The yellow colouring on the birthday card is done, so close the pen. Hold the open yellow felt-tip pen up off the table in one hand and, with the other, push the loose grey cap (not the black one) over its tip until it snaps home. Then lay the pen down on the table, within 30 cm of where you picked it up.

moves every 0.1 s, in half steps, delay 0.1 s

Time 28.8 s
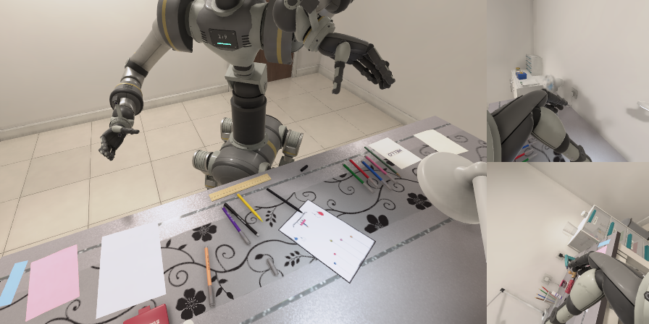C543 R412609395575483437437508423081t513490603i518589604m503590605r489590602l476588586e388605517 L555553358514564425401509489081t513510603i518411604m503411605r489410602l476412586e588495419

hold
Lm500501500
Li498500500m500516499r500509501l500502501
Li496500500m500537488r500536496l502520506
Li496500500m501548468r502554473l505545497
L500500500i497500500m502537463r502546457l506553474
Lm502518471r502523461l504535460
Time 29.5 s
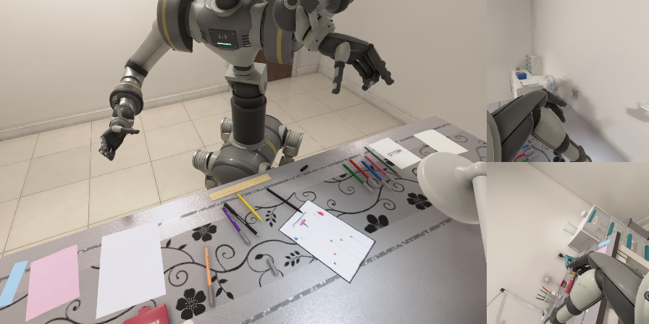C543 R412609395575483437437508423081t513490603i518589604m503590605r489590602l476588586e388605517 L555553358514564425401509489065t513510603i514411604m504454586r490455590l479444590e588495419

hold
Lm500502494l500500487
Lm500500496r500500498l501500498
Lr500500498l500500498
Ri501500500r500491501l500498501 Ll500500498
Rm501500500r500464495l502480506 Lr500500498l500500498
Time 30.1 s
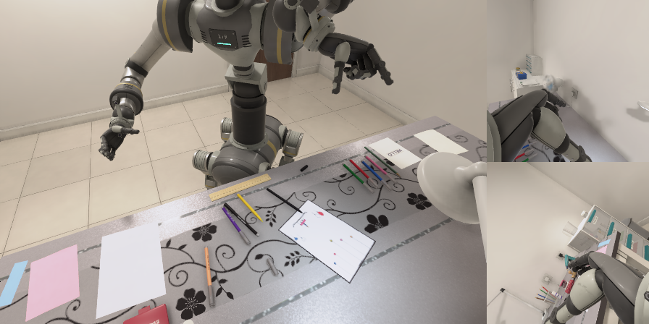C543 R412609395575483437437508423081t513490603i518589604m503590605r489590602l476588586e388605517 L555553358514564425401509489061t513511603i513411604m505464563r491467558l482468552e588495419

Ri502500500m502500500r502446473l505455497 Ll500500499
Rr502455456l506447474 Lr500500499
Rl504465460
Lr500499499
Rl500501485
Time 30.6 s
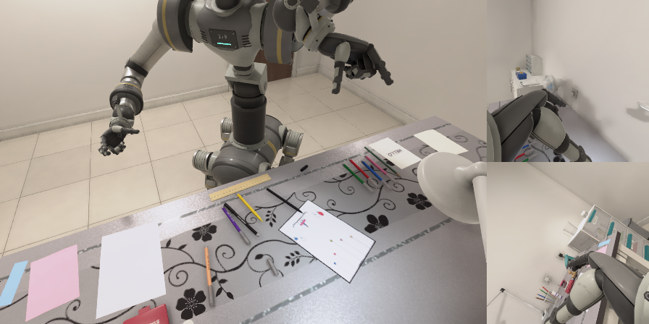C543 R412609395575483437437508423081t513490603i520589604m505590605r491534564l482532567e388605517 L555553358514564425401509489061t513511603i513411604m505463562r491467557l482467551e588495419

Ri500499501r500500495l500501496
R508502497506498495500t500503501i500494501m500496500l500500498 L496502498502498509500t500496501i500503501
R521504491514496486500t500507501i500490501m500493500 L486504496506494521500t500493501i500507501
R533506484524494476500t500510501i500489500m500490500 L479506493509490534500t500491499i499510498
R542508479532492469500t500511500m500489500 L474510490512488544500t500490494i500511493
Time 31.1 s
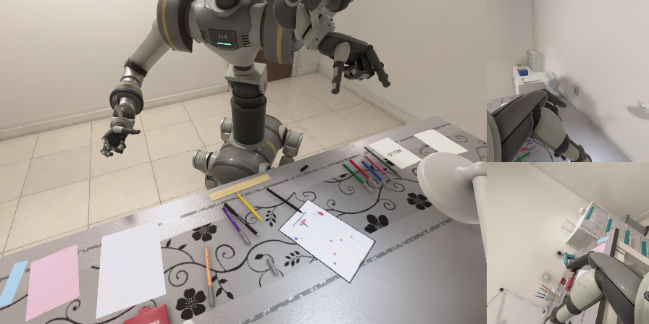C543 R415610394575482437439518423076t513494604i520580607m505585605r491533556l482533550e387604515 L553554357509568427401499487053t513506604i513416605m505463562r491466556l482467550e590497418

R550508476537490466500t500511500i500494499m500489500 L470510488514486550500t500489489i500510489
R553508476538490464500t500511500i500493500m500488500 L470512488513486551500t500489488i500509489
R551508477538490464500t500511500i500490500m500488500 L470512488513486551500t500490491i500509493
R551508477537490466500t500512500i500489500m500488500 L471512490513486551500t501490495i501510496
R551508477537490466500t500511500i500488500m500489500 L471512490514486553500t501490498i501510499
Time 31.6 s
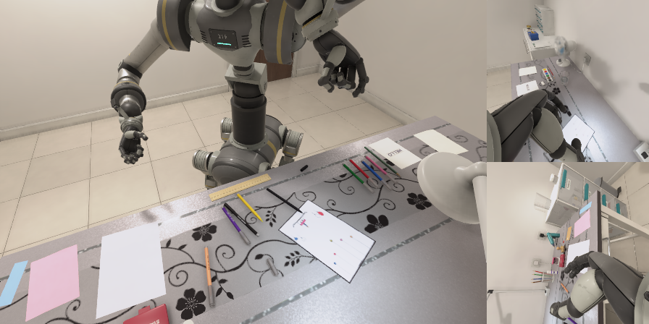C543 R428612388575479437459560431045t513510604i520568605m505567605r491533555l482533550e383604505 L545557355485574435414458472028t513489592i513433592m505463562r491466556l482467550e596506415

R551508477538490464500t500505500i500498500m500498500 L468512489514486553500t501495500i501505500
R551508474538490464500t501518496i499491498m500492497r500501498l501500498 L468512489513486551500t500495500i500505500
R551510474537492466500t500499500i500498500m500498500r500501500l501500500 L471514490514486550500t500496500i500502500
R550510476537492466500t500501500e506514447 L471514490514486550500t500498499i501506498m500500499r500500499l500500499
R551508477537490466500t500506499i500496500m500496500r501500500l500501500 L468514489513486551500t500504500i500501500m499500500r500500499
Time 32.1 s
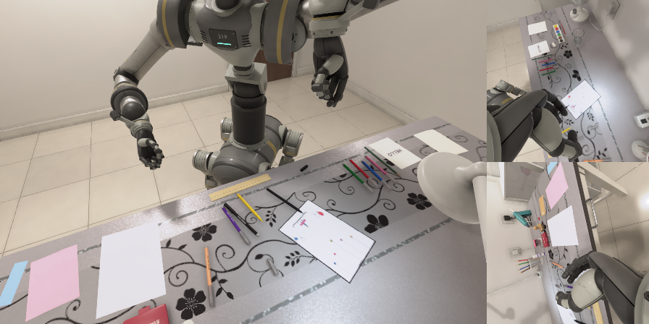C543 R441614382573477436485587453020t513525603i519557604m505557604r491534554l482533549e384607494 L536560352461570440442431457015t514480591i514442592m505463562r491466556l482467550e601515413

R550508476538490464500t502523492i499489497m500489496r500500498l500500498 L468514489513486551500t500501500i500501500m500500501r501500500
R551508477538490464500t500498500i500501500m500501500r500500501l500499500 L470516491514486553500t500497500m500500501r500500501l501500500
R551508477535490464500t499491502r500500501l500499501 L470516491514486553500t500491498i501508497m500500499r500500499l501500499
R551508477535490464500i501507502 L470516491513488551500t500499500i500501500m500500499r499500500l500500501
R551508477537490466500 L468516489513486551500t500499500i500501500
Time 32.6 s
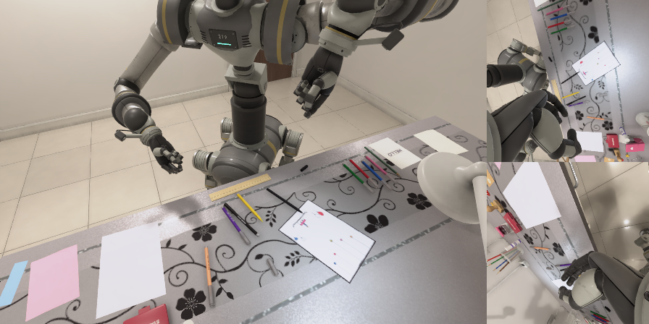C543 R454616376571476434519597485016t513527603i519556605m505555604r492534555l482532550e388611480 L527563349439553441486420442011t514478590i514444591m505464563r492466556l482467550e608531411

R551508474538490464500 L467516491513486551500i499496502m500500501r500500501l500500501
R551508474538490464500 L468516492513486551500
R550508476537490466500 L468516492513486551500
R551508477537492466500 L465516492513486551500
R551508477537492466500 L465516492513488551500
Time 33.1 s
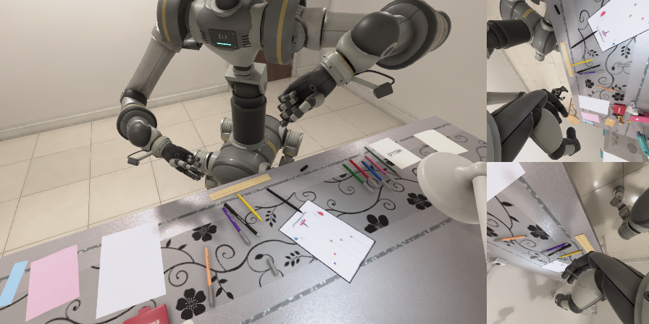C543 R469619369569477432551582524025t512520604i520558605m505558605r492534555l482532550e400617464 L517567346428525436535433434011t514477590i514444592m505464563r492466556l482467550e612551412

R547508478533492468500 L469514494512488547500
R539508482529492472500 L473514496511490540500
R530506486521494478500 L479510496509492531500
R521504491514496486500 L485506497505494522500
R512502496509498493500 L492504496503496513500
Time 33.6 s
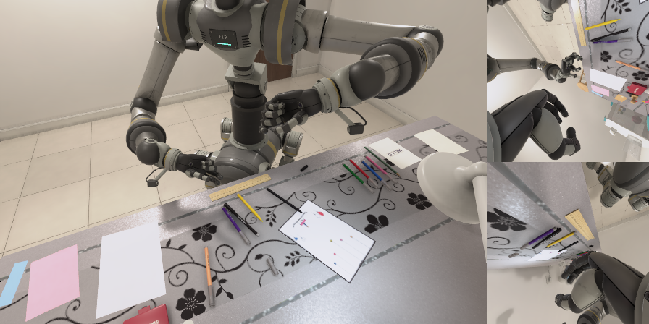C543 R480621364568477430567558547025t512520604i520558605m505558605r492534555l482532550e409620457 L510569345429505430562458434011t514477590i514444592m505464563r492466556l482467550e612556413

R503500498
hold
hold
hold
hold
L499498498504496505500
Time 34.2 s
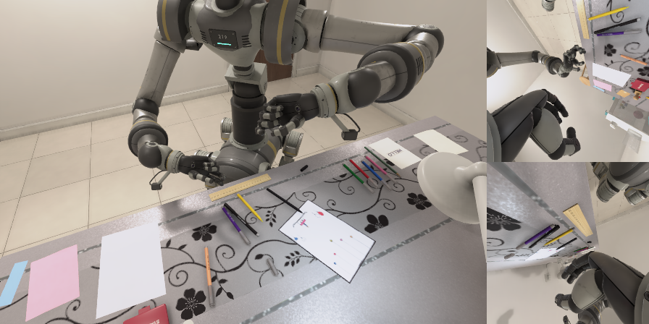C543 R481621363568478430568555549025t512520604i520558605m505558605r492534555l482532550e409620456 L510570344429503429564461434011t514477590i514444592m505464563r492466556l482467550e612555413

L498494494510492513500
L500490490517486522500
L500488484525480528500
L503490478533474535500
L504494473538470538500
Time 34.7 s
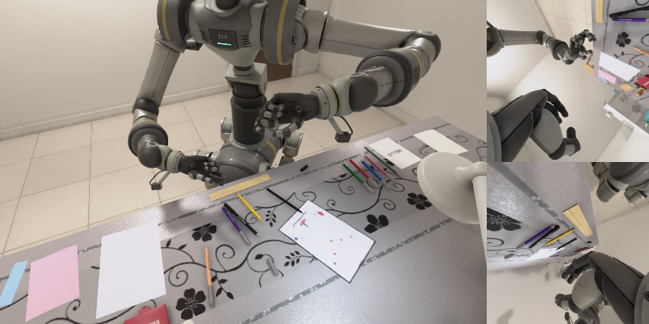C543 R481621363568478430568555549025t512520604i520558605m505558605r492534555l482532550e409620456 L510568341438503422577483438011t514477590i514444592m505464563r492466556l482467550e612558413

L506504469548466544500
L508516465556462545500
L507532467565462543500
L503548475574464541500
L496566485578466537500e487542493
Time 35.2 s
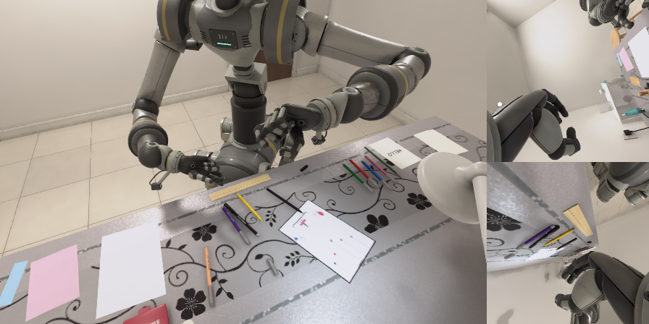C543 R481621363568478430568555549025t512520604i520558605m505558605r492534555l482532550e409620456 L513573332461527412588540474011t514477590i514444592m505464563r492466556l482467550e611568413

L489586496583468531500e480552491
L489606499585468520500e474554487
L497612500577468503500e473552486
L505616506567472490500e472550487
L504612517562478484500e472546487
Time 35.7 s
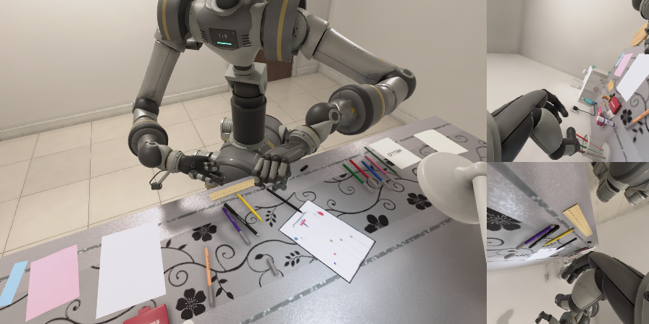C543 R481621364568478430568555549025t512520604i520558605m505558605r492534555l482532550e410620456 L512600332477577440577552536011t514477590i514444592m505464563r492466556l482467550e606581411

L498598532558486482500e472540487
L492586545555494482500e472536487
L490572549548500483500e473532488
L489558550542504485500e476526489
L489544544534506488500e480520491
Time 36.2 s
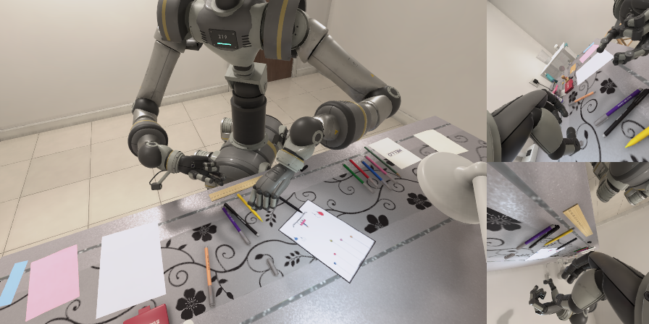C543 R481621363568478430568555549025t512520604i520558605m505558605r492534555l482532550e409620456 L510626345495599487579512560011t514477590i514444592m505464563r492466556l482467550e597593407

L492528535525506490500e484514492
L496518524515504493500e489510496
L496508511508502497500
hold
hold
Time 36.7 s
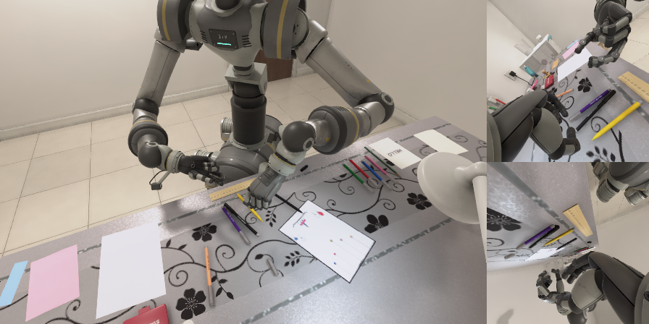C543 R481621363568478430568555549025t512520604i520558605m505558605r492534555l482532550e409620456 L509630351500600500582500558011t514477590i514444592m505464563r492466556l482467550e594595405

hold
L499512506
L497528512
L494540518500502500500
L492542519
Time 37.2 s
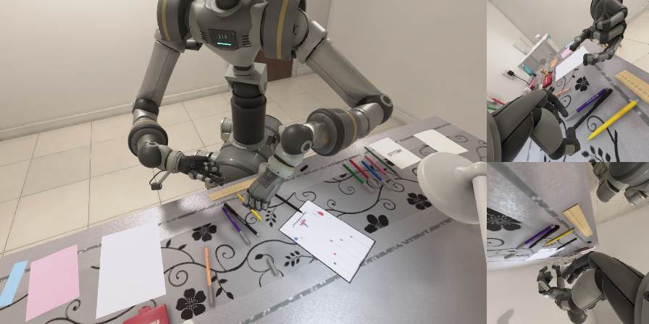C543 R481621363568478430568555549025t512520604i520558605m505558605r492534555l482532550e409620456 L508635353500600500582500557011t514477590i514444592m505464563r492466556l482467550e594597407

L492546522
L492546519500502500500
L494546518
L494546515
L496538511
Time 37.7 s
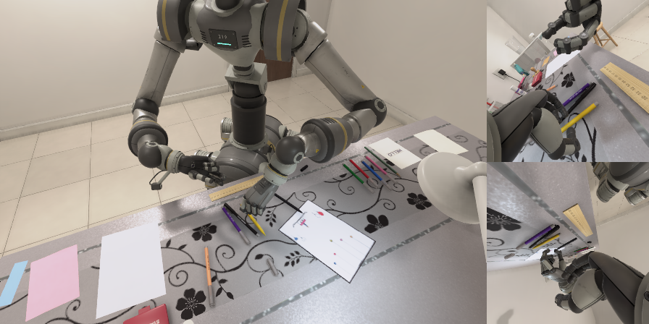C543 R481621363568478430568555549025t512520604i520558605m505558605r492534555l482532550e409620456 L507646358500600500583500556011t514477590i514444592m505464563r492466556l482467550e593601410

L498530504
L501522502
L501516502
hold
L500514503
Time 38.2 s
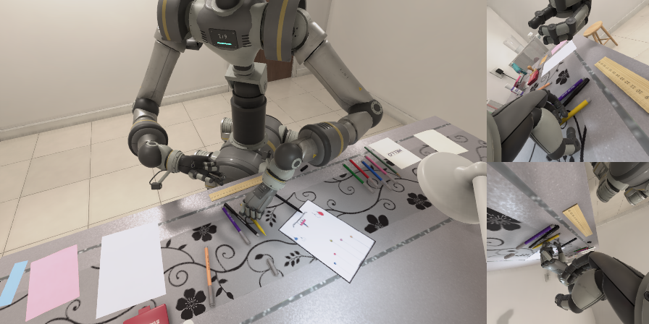C543 R481621364568478430568555549025t512520604i520558605m505558605r492534555l482532550e409620456 L506651359499600499583501556009t514477590i515446589m505464563r492466556l482467550e592603412

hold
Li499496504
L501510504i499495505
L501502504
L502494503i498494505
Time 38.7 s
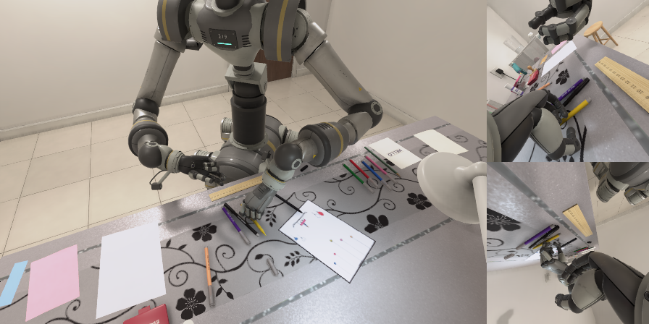C543 R481621364568478430568555549025t512520604i520558605m505558605r492534555l482532550e409620456 L506651359499600499583501556010t514477590i515445590m505464563r492466556l482467550e593603412

L505486496502502499500i499494505
L506480485502504499500
L504482463500506500500i500499500
L503488449500508500500i500503497
L505496455500506500500
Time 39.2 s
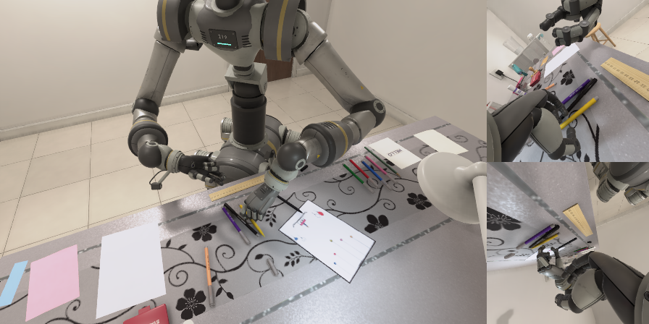C543 R481620363568478430568555549025t512520604i520558605m505558605r492534555l482532550e409620456 L507647352500600500585500553012t514477590i514441594m505464563r492466556l482467550e592601408

L509502470500504500500i500503498
L509502485i500502499
hold
hold
hold
L485504520
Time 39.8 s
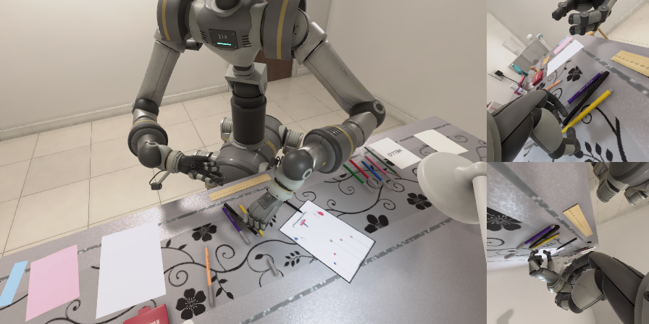C543 R481621363568478430568555549025t512520604i520558605m505558605r492534555l482532550e409620456 L508647348500600500586500551011t514477590i514444591m505464563r492466556l482467550e591600407

L472506538500502500500
L470510542
L476512534
L486516524
L494518512
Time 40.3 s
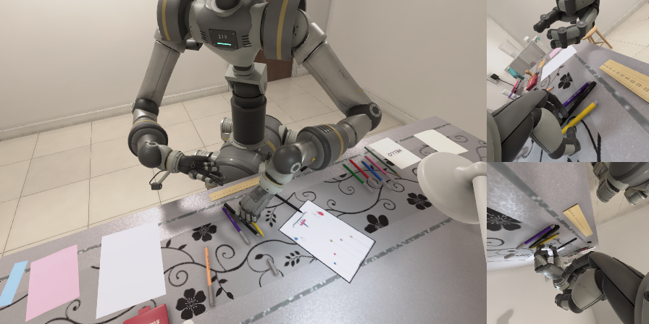C543 R481621363568478430568555549025t512520604i520558605m505558605r492534555l482532550e409620456 L502649356500600500586500551011t514477590i514444591m505464563r492466556l482467550e589604409

L502514506
L508510501
L514508502
L518506501
L523506497
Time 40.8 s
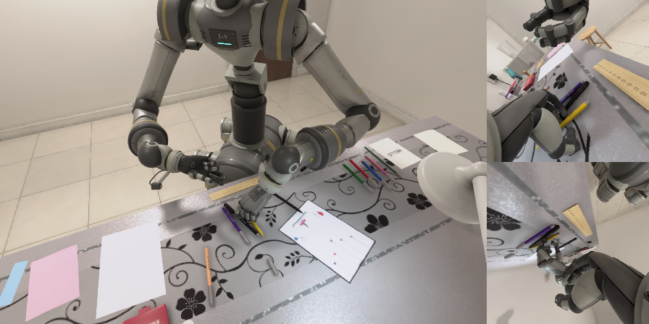C543 R481621364568478430568555549025t512520604i520558605m505558605r492534555l482532550e409620456 L504651358499600500586501551010t514477590i514444591m505464563r492466556l482467550e591603410

L523504490i500500501
L520500477
L520500464
L517502463
L514502473
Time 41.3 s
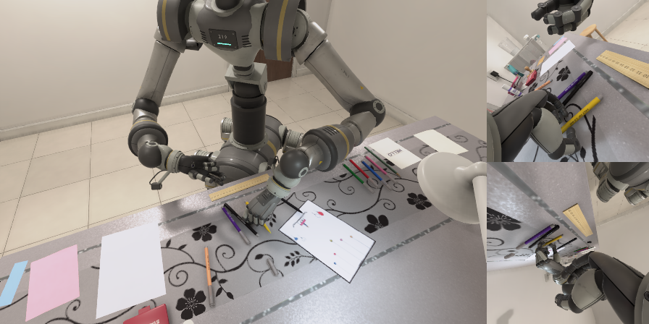C543 R481620363568478430568555549025t512520604i520558605m505558605r492534555l482532550e409620456 L509652353500600500586500551011t514477590i514444592m505464563r492466556l482467550e592601410

L509502485
hold
hold
hold
hold
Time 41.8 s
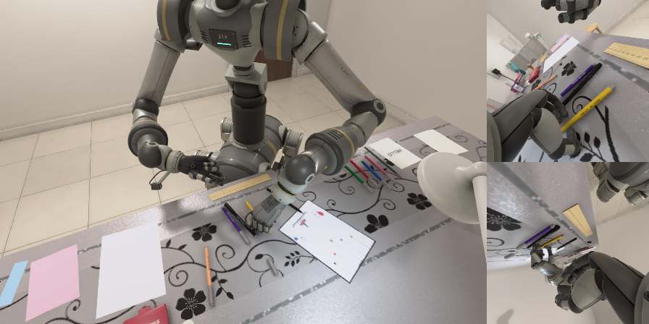C543 R481621363568478430568555549025t512520604i520558605m505558605r492534555l482532550e409620456 L511652349500600500586500551010t514477590i515444592m505464563r492466556l482467550e592601409

hold
Li500501500
Lt500496500i500504500
Lt501495500i501505500
L500502500i501505500
Li501505500
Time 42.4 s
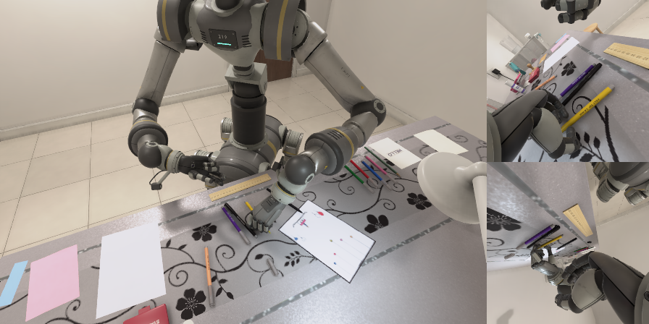C543 R481621363568478430568555549025t512520604i520558605m505558605r492534555l482532550e409620456 L511652350500600500586500551006t514474590i515447592m505464563r492466556l482467550e592601409

L500502500i500505500
Lt500499500i500505500
Lt500498500i500504500
Lt500501500i500500501
Lt500499499i500502499m500500499r500500499l500500499
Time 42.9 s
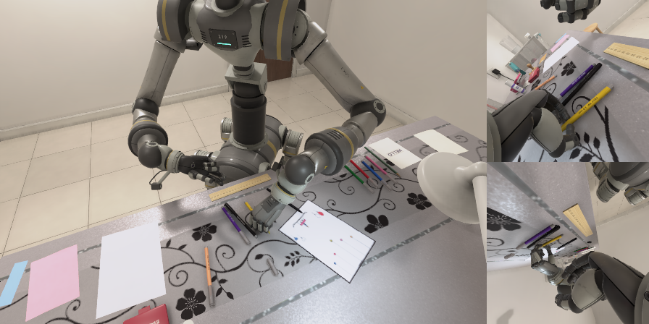C543 R481621363568478430568555549025t512520604i520558605m505558605r492534555l482532550e409620456 L511652350500600500586500551001t515472591i515453591m505464562r492466556l482467550e592601409

Lt500497498i500503498m500500497r500500497l501500498
hold
Lt500496499i500504499m500500497l501500498
Lm500500497r500500498l500500498
Li501503499r500500498l500500498
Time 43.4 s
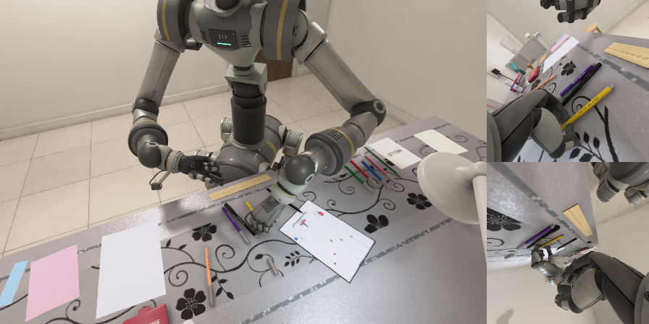C543 R481621363568478430568555549025t512520604i520558605m505558605r492534555l482532550e409620456 L511653350500600500586500551000t515471590i516454591m505464559r492466553l483467548e592601409

Lt501496498i501504498m500500497r500500498l500500498
Lt501495498r500500498l500500498
hold
Lm500499498r500499498l500499499
hold
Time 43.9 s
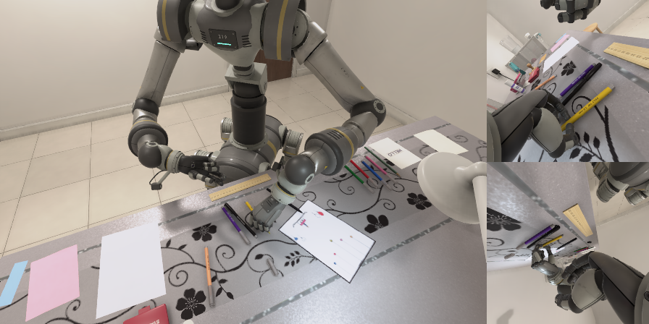C543 R481621363568478430568555549025t512520604i520558605m505558605r492534555l482532550e409620456 L511653350500600500586500551000t515471590i516454591m505463555r492466550l482467545e592601409

hold
L500492500
L500480500r500499499l500499499
L496460498496500498500
L491442495495498497500
L482420487491496495500
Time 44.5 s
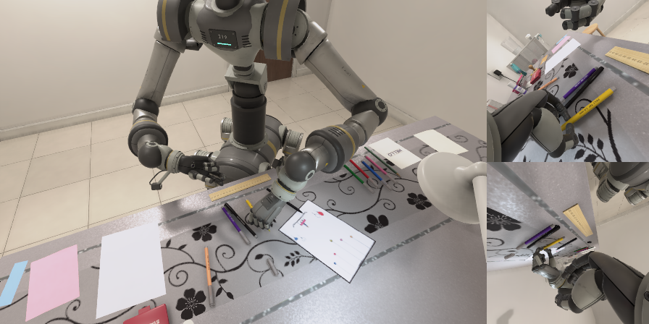C543 R481621363568478430568555549025t512520604i520558605m505558605r492534555l482532550e409620456 L510647349501600498586500551000t515471590i516454591m505463554r492465549l482466544e593599407

L472406481485492491500
L463402476479490486500
L458408472478490485500
L460422476479492486500
L467436481481492489500
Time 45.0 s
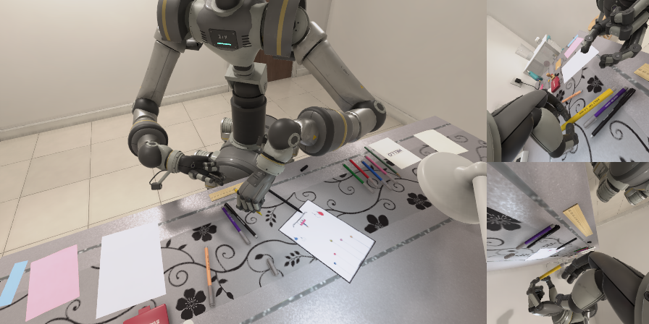C543 R481621363568478430568555549025t512520604i520558605m505558605r492534555l482532550e409620456 L502623343512598483582500557000t515471590i516454591m505463554r492465549l482465544e583598397

L476452486485494491500
L483466488491496495500
L492484493
hold
hold
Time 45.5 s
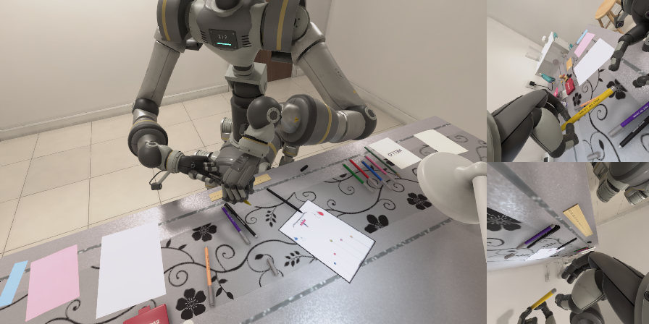C543 R481621363568478430568555549025t512520604i520558605m505558605r492534555l482532550e409620456 L498613340518595475580501560000t515471590i516454591m505463554r492465549l482465544e577597392

hold
hold
R512498486498502497500
R520496471495502494500
R529488459
R531482455
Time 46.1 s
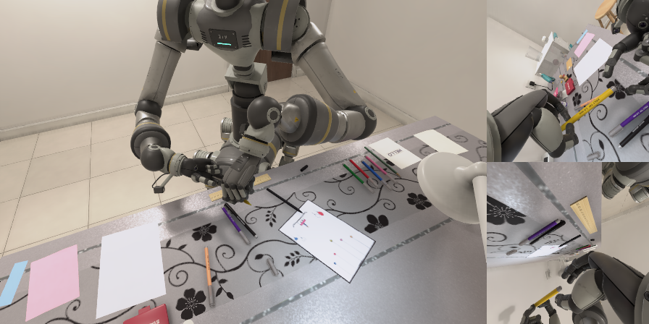C543 R484619358567475430570554547025t512520604i520558605m505558605r492534555l482532550e414621452 L498613340518595475580501560000t515471590i516454591m505463554r492465549l482465544e577597392

R532480454e519478449
R531482455e507468448
R526482462e499466454
R520486471e498472466
R511492481e501484479
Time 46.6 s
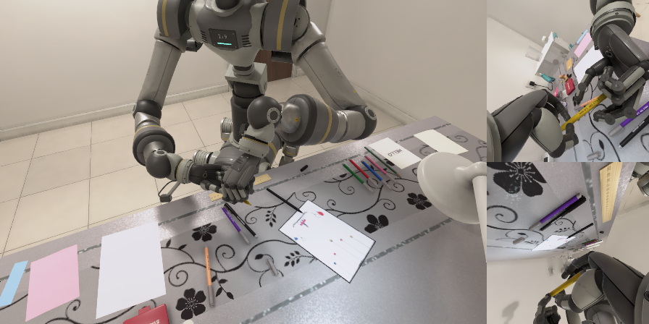C543 R491615348567475430570554547025t512520604i520558605m505558605r492534555l482532550e417615441 L498613340518595475580501560000t515471590i516454591m505463554r492465549l482465544e577597392

R505496491e501492489
hold
R502498499
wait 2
R500500497t500502500i500498500m500499500
Rt500505500i500494500m500496500
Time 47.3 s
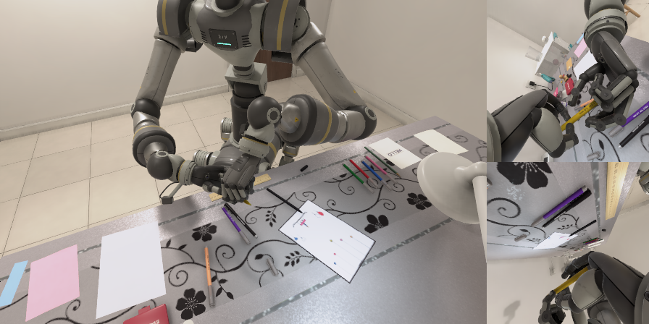C543 R493614346567475430570554547025t512520604i520558605m505558605r492534555l482532550e417612438 L498613340518595475580501560000t515471590i516454591m505463554r492465549l482465544e577597392

R502498499497500500500
Rt500504500i500494500m500495500
R500500500500500500500t500504500i500494500m500495500
Rt500504500i500494500
Rt500504500i500494500m500495500
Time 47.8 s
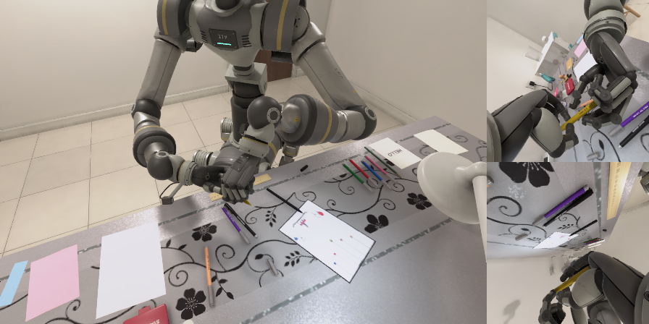C543 R493614346567474430570554547012t512526604i520550606m505552605r492534555l482532550e417612438 L498613340518595475580501560000t515471590i516454591m505463554r492465549l482465544e577597392

Rt500504500i500493499m500495500
Rt500504500i500499499m500495500
Rt500504500m500495500
Rm500501500
Rt500504499i499497500m500498499r500500499l500501499
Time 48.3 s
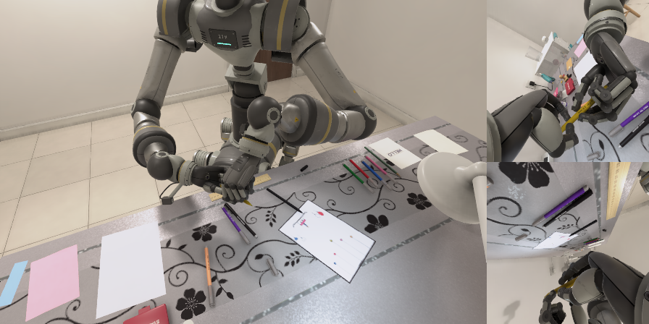C543 R493614346567474430570554547003t513531605i520546605m505547606r492534555l482532550e417612438 L498613340518595475580501560000t515471590i516454591m505463554r492465549l482465544e577597392

Rt501505498i499495499m500497498r500500497l501500498
Ri499494499m500495498
Rt500503499i500496499l500500498 Lt501496499
Rr500500498l500500498 Lt501499503i500500503m500501503
Rt500504499i500498500 Lt501508510i498485513m499501520r500500501
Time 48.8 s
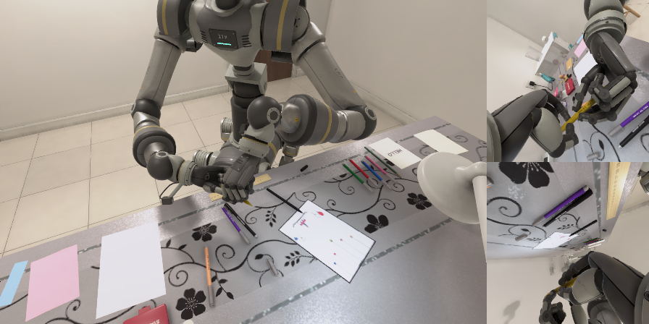C543 R493614346567474430570554547001t513531604i520544605m505547605r492534553l482533548e417612438 L498613340518595475580501560000t515471590i516454591m505463554r492465549l482465544e577597392

Rm500497499r499501498l500501499 Lt499525514i499469514m499481543r500501503l500500501
Lt497535511i502462509m500460546l500501503
Lt498530505i503472501m500453532r500502504l501502504
Lt498519499i504486498m501466511l501501505
Lt499508498i503495499m501482501r500501503
